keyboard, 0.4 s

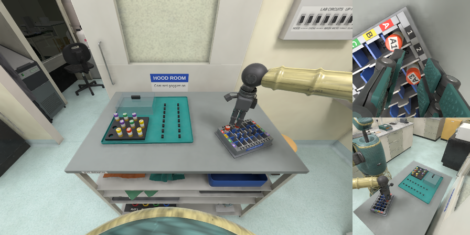R 295 448 488, 1 100 1, 42 -2 91, 30. Head 11 42. Camera 554, 0 66 75, 100 0 0

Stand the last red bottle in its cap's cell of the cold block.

> a87 r11 s4
